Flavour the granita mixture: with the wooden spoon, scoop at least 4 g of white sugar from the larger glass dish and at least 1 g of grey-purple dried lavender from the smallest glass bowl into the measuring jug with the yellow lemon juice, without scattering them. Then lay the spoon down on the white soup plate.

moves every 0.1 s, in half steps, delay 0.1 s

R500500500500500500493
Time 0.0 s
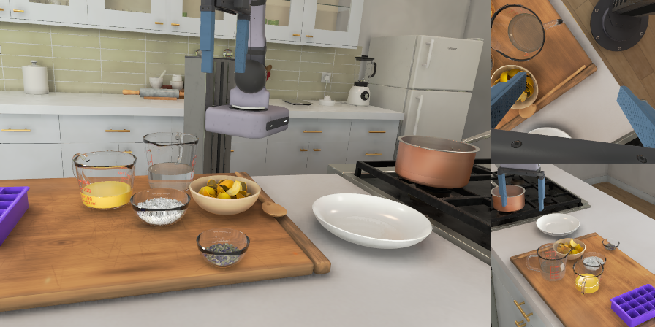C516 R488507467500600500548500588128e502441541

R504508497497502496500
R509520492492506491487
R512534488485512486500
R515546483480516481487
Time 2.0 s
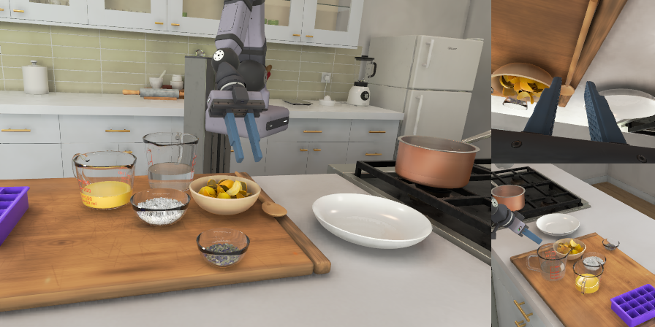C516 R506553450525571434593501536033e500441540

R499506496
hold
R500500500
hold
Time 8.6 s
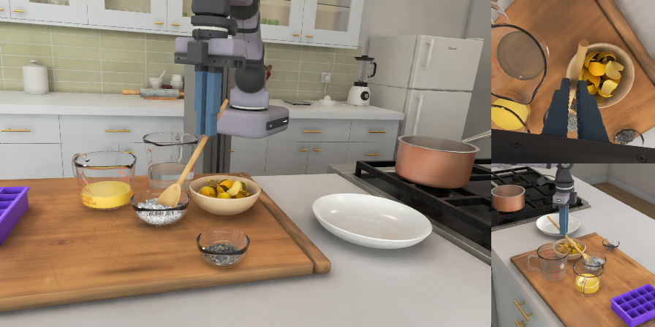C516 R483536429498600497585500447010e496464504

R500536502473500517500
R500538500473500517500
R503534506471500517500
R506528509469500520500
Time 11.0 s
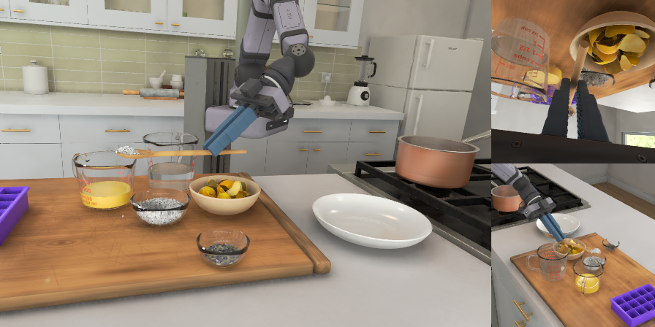C516 R483543430436564457555500417010e515451519

R484498489500524500500
R479496487502524498500
R479494487501524494500
R481490487503522491500
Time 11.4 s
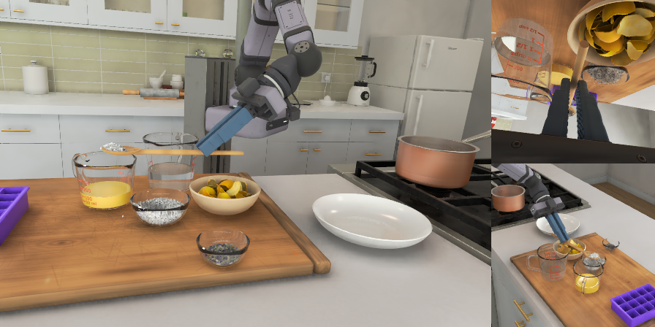C516 R479542427430565471538500408010e516457512

R484488491504520489500
R486490492504514487500
R491492494502508489500
hold
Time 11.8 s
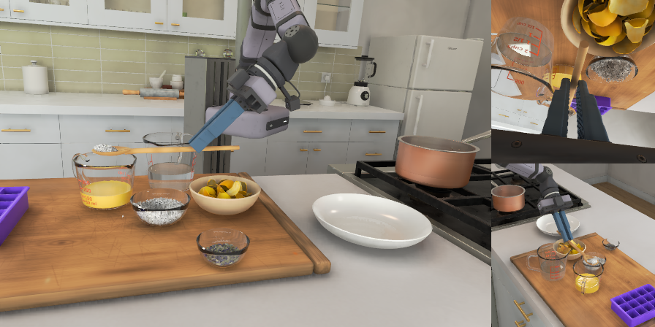C516 R476540425433572482526500403010e514460508

hold
hold
hold
hold
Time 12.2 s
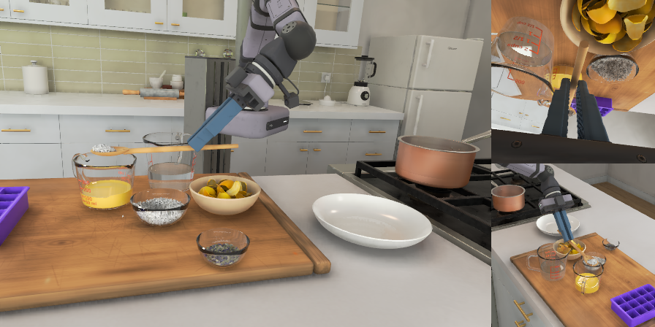C516 R476540425433572483525500403010e513461507

hold
R501494496495504495500
R500490490488510488500
R500488488485512484500
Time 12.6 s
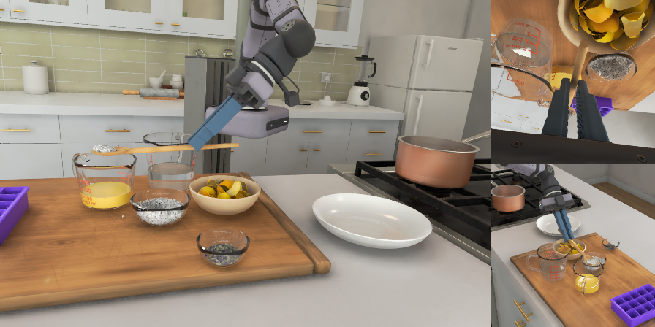C516 R476539424435574482523497403010e513461507

R500488488483512485500
R500484486481512483500
R500482486480514479500
R498480486478514478500
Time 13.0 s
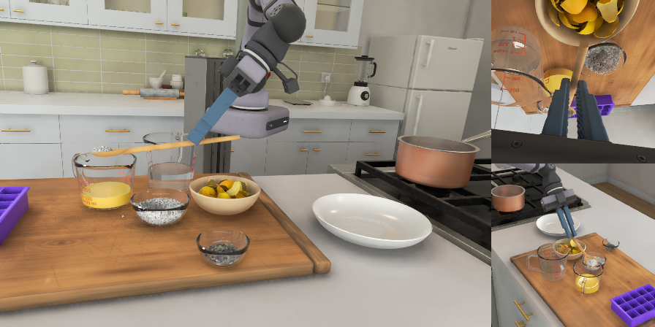C516 R476536421443579478512481403010e511458509

R498480486478516478500
R496480489478516478500
R494478487478514480500
R492480489478514480500
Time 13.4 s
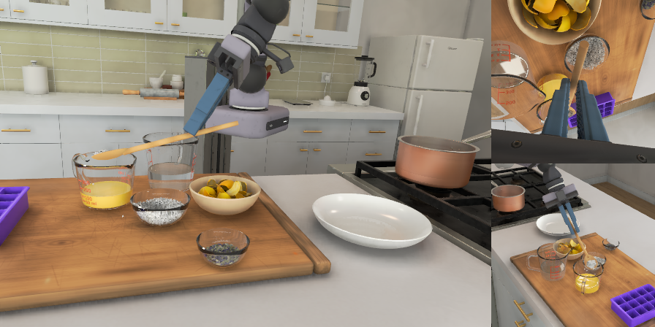C516 R475532419454583470496464407010e507455513

R492480491478516478500
R491478494478516478500
R489474494478516480500
R487474496478516480500
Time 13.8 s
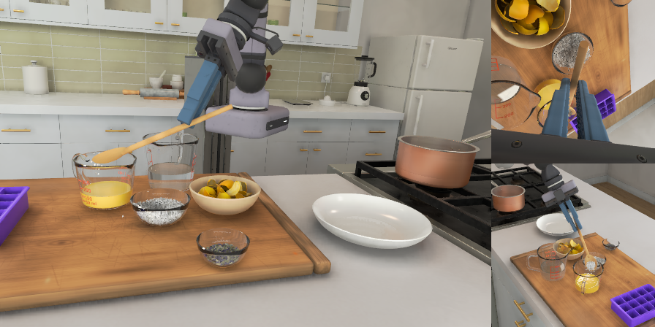C516 R473528417463584461479451415010e504451518

R485476497478516478500
R486476498478514478500
R484478499480514479500
R484480501480514481500
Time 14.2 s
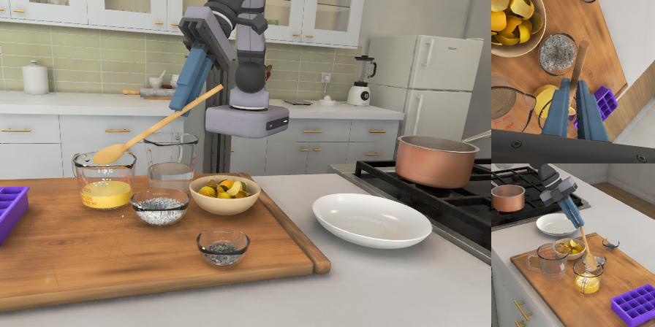C516 R470522416472582450461443428010e501448524

R486482500483512483500
R488484502485510486500
R490484502488508488500
R499472504493498493500
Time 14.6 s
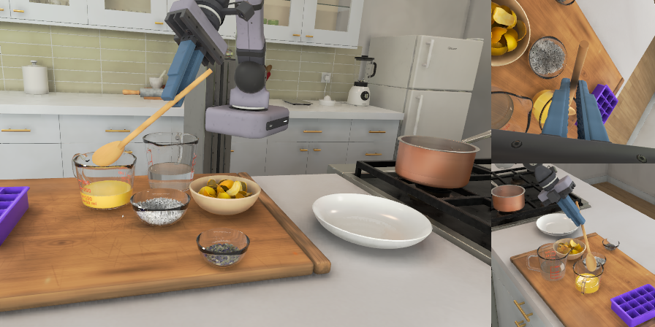C516 R467519417477579443448440439010e499445529

R507458507500488498500
R521452502502478502500
R532458494502470500500
R540472485502466498500
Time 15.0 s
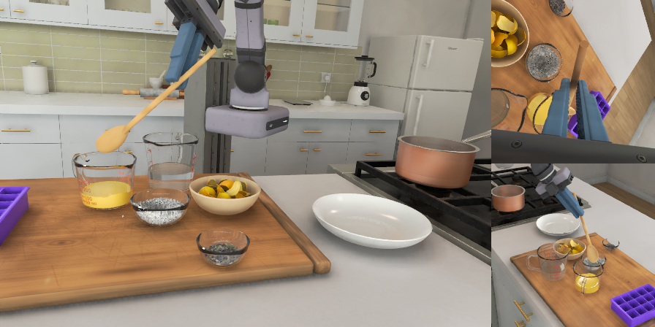C516 R470510417485578440455440434010e499444533

R545488478499466496500
R548502473499466494500
R547510469497464494500
R545516470497464494500
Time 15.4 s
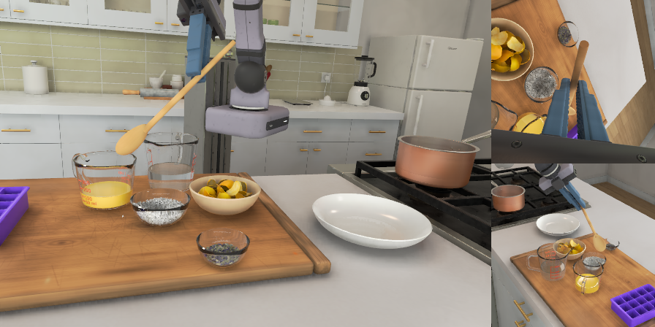C516 R480508412504579438471442424010e497445530

R543520470497466492500
R542522472497466492500
R539522477499466492500
R537520479497466492500
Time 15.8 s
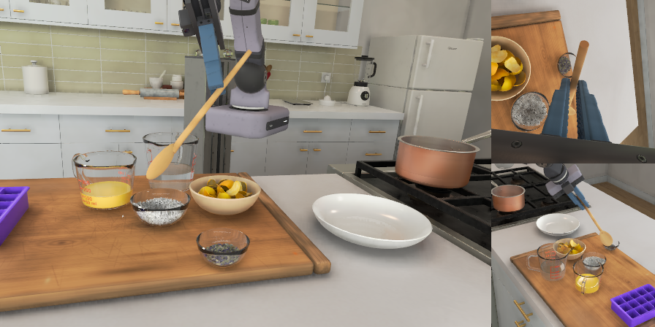C516 R490512406524577440489441420010e494449522

R535518482495466493500
R534516484495466493500
R534516486494466491500
R530522487494468491500
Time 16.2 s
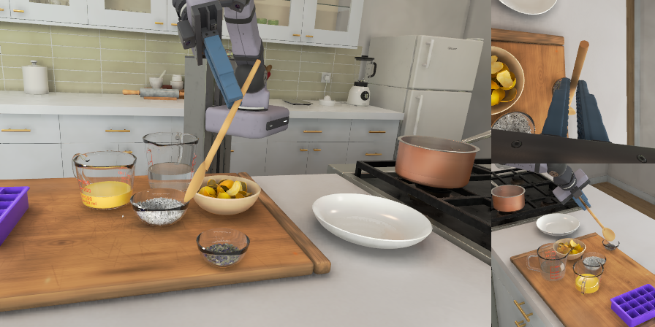C516 R497516402542573447506439421010e491457513

R526526485495470493500
R522526486495474495500
R518526489495480495500
R511516494
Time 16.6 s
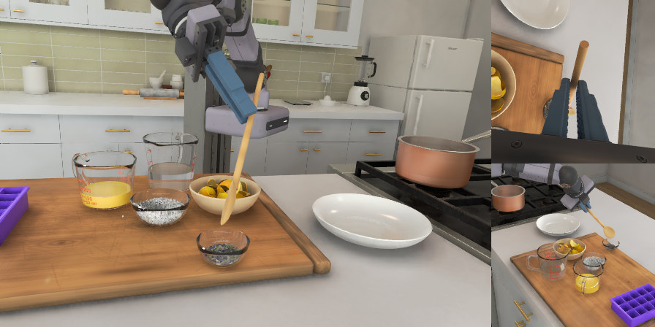C516 R503521399556569455520436426010e487467504

R504504497498498498500
R500498500
hold
hold
